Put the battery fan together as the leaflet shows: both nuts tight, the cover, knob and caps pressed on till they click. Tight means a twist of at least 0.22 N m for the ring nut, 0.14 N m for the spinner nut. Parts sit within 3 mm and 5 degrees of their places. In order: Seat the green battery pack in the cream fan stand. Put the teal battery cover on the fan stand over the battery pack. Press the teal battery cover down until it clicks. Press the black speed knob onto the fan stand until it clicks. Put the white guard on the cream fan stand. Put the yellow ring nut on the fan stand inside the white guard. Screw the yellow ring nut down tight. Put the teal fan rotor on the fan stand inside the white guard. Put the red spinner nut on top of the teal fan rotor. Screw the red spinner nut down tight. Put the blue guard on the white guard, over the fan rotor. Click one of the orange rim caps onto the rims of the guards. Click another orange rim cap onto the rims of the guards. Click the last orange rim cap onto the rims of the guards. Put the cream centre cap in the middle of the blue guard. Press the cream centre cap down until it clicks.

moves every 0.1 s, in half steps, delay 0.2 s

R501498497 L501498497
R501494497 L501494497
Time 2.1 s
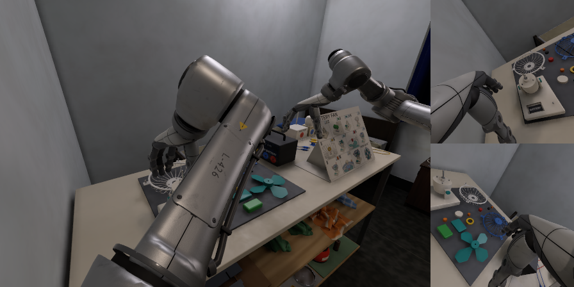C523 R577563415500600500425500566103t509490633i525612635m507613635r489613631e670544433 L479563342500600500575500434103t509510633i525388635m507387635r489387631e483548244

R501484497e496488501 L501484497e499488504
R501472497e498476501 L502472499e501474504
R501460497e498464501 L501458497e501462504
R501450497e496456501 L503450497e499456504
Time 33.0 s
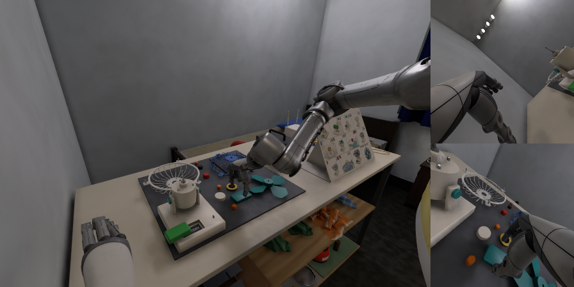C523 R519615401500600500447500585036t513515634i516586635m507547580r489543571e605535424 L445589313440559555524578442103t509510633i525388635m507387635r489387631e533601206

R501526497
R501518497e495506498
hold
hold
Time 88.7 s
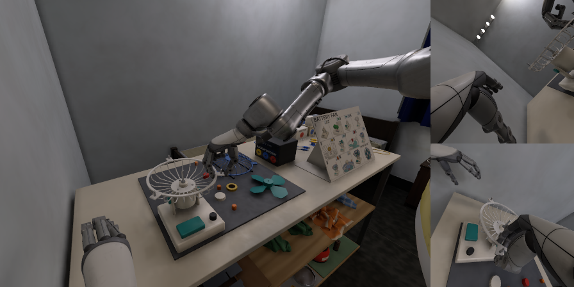C523 R501584380491600501400491499023t515531634i527570636m508570636r488547560e603514427 L445589313440559555524578442103t509510633i525388635m507387635r489387631e533601206

R501498497500500500500t503525492i497485495m499486494
Rt501509498i499495499m499495498
R502496499t500499500i501500500m500501500
R502496499i500501500
Ri500501500
Rt500500499m500501500
R501496497t500498500i500503500m500503500
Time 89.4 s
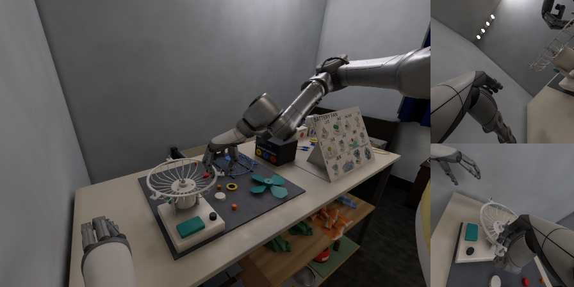C523 R501583380491600501400491499027t515528634i527571636m508572636r488547560e603514427 L445589313440559555524578442103t509510633i525388635m507387635r489387631e533601206

R503478501500498500500t499494500i500507499m500507499r500498503
R505462507500494500500t500497500i499504499m500502499r500498505e503456503
R507468514500488500500t499496501i499504500m499503500r500499506
R510484522501480497500t499495500i499505500m499504500r501499506
R515496537501468496500t499492500i500508500m499508500r501499505
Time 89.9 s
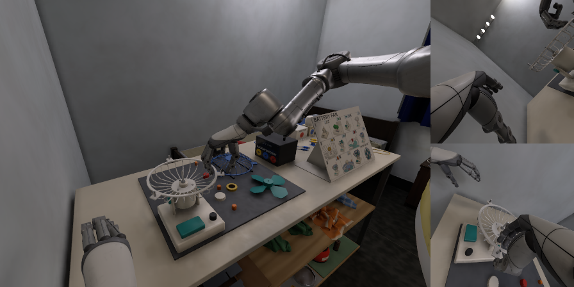C523 R502579381491600501400491497037t514524634i526577635m508577635r489545563e604509428 L445589313440559555524578442103t509510633i525388635m507387635r489387631e533601206

R517500547499460496500m500507500r500499504
R515500543499466498500
R511500532499474498500
R511500526501478497500
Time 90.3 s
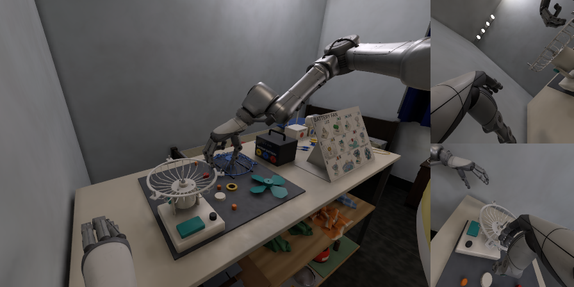C523 R505578388493600499403493475051t513517634i526584635m507584635r489544570e608497427 L445589313440559555524578442103t509510633i525388635m507387635r489387631e534600206

R511500524501478497500
R507500532503480497500e464434481
R508500533503480497500e485482493
R516502533502470495500
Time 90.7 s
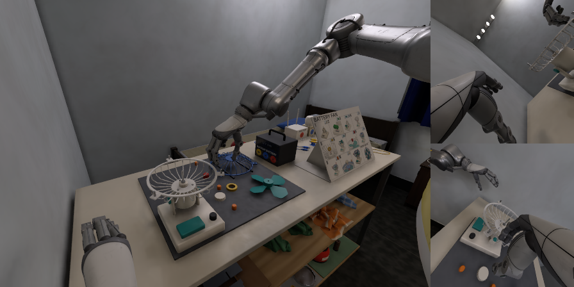C523 R507579395494600498409494458053t513516634i526585635m507586635r489544571e604483425 L445589313440559555524578442103t509510633i525388635m507387635r489387631e534600206

R522502537501462496500
R521502541501460496500
R521508548501458496500
R520514550502456495500
